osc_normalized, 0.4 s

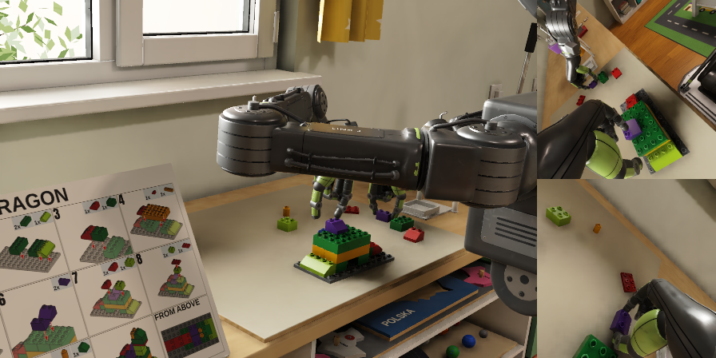R 499 -233 29, -1 -1 -100, 100 9 -1, 20, tips 15 22 124, 15 71 126, 7 44 74, -10 40 66, -21 39 59. L 410 87 121, 1 18 -98, 4 98 18, 29, tips 15 -16 125, 15 -78 126, 6 -43 73, -9 -39 63, -22 -39 56. Base. Camera -398 1085 558, 67 -69 -28, -70 -71 6

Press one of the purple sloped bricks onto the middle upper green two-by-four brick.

[0.000, 0.000, 0.000, 0.000, 0.000, 0.000, 0.59, 0.000, 0.000, 0.000, 0.000, 0.000, 0.000, 0.000, 0.000, 0.000, 0.000, 0.000, 0.000, 0.000, 0.000, 0.000, -0.004, 0.001, -0.096, 0.000, 0.000, 0.000, 0.39, 0.000, 0.000, 0.000, 0.000, 0.000, 0.000, 0.000, 0.000, 0.000, 0.000, 0.005, 0.007, -0.002, 0.001, 0.010, 0.000, 0.000, 0.000]
